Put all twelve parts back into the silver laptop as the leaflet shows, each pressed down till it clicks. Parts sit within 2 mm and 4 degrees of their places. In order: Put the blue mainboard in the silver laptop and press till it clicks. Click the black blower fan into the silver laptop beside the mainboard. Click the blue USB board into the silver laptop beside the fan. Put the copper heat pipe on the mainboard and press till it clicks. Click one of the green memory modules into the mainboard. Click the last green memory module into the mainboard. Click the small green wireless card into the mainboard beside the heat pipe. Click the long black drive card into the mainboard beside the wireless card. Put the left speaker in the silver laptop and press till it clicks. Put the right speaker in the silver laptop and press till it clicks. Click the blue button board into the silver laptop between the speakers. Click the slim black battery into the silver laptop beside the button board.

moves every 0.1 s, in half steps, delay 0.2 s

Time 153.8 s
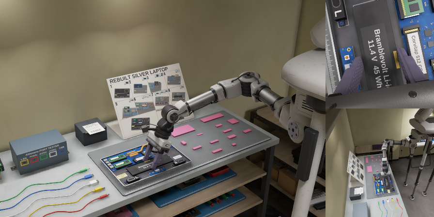C526 R485732595460588475447500585057e593659635

R497526497
hold
hold
R499510498
R500498500
R502496499
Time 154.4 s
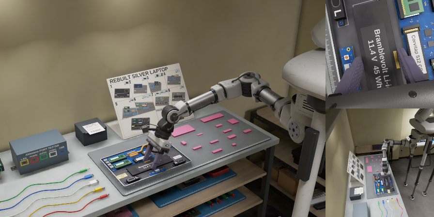C526 R485732595460588475447500585057e593659635

hold
hold
R499496498502500499510
R499496498502500499504
hold
hold
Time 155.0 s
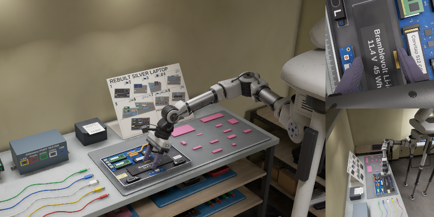C526 R485732595460588475447500585057e593659635

hold
hold
hold
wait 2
R501484502
R501464502
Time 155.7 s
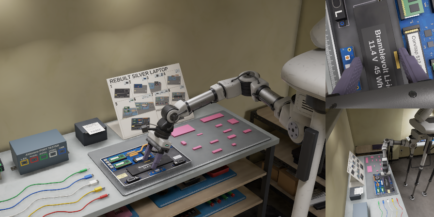C526 R485732595460589476447499585061e593658635

R502444499497500503500
R503432497496500506540
R507416497494500507540
R513404494493500508540
R518400492493500510540
